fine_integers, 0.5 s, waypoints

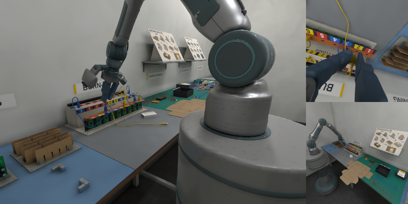R 636 -71 968, 38 3 -92, -4 100 2, 14. Base. Camera -19 468 1177, 54 -80 -27, -83 -56 0
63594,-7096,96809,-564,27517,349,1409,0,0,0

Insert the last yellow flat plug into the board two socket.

67356,-5832,92759,-1641,27291,627,0,1,10,2
